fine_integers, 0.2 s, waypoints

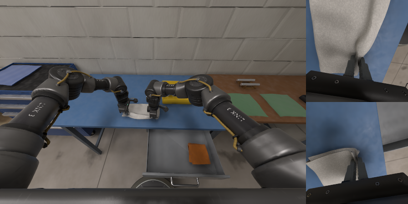R 564 -7 865, 4 0 -100, -99 10 -4, 7. L 599 201 864, 0 0 -100, -99 10 0, 13. Base. Head 0 48. Camera 128 -1 1515, 67 0 -74, 0 -100 0
56406,-708,86501,-20931,23058,-451,684,59908,20097,86375,21051,-23284,62,1266,0,0,0,-15,8370

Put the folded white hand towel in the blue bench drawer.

56534,-777,89590,-20904,23085,-451,0,59848,20131,89255,21060,-23244,-15,704,4,-2,-4,-9,8370
